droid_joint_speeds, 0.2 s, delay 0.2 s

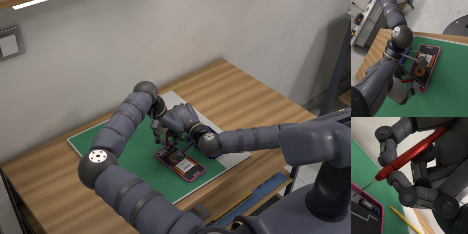R joints 70 12 -92 79 -19 -60 83, 718 37 835, 77 -5 -64, 62 31 72, 0, tips 35 65 102, 21 42 64, 5 40 64, -10 38 59, -22 38 55. L joints 92 29 -94 73 112 -72 -62, 593 110 846, 10 19 -98, 18 96 21, 0, tips 18 -36 107, 18 -57 108, 6 -45 64, -10 -42 56, -22 -42 51. Torso joints 560. Base. Camera -283 470 1796, 69 -31 -66, -39 -92 2

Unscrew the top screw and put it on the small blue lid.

[0.00, 0.00, 0.00, 0.00, 0.00, 0.00, 0.00, 1.00, 0.000, 0.000, 0.000, 0.000, 0.000, 0.000, 0.000, 0.000, 0.000, 0.000, 0.000, 0.000, 0.000, 0.000, 0.000, 0.00, 0.08, -0.02, 0.17, -0.12, 0.16, 0.10, 1.00, 0.000, 0.000, 0.000, 0.000, 0.000, 0.000, 0.000, 0.000, 0.000, 0.000, 0.000, 0.000, 0.000, 0.000, 0.000, 0.000, 0.000, 0.000, 0.00]
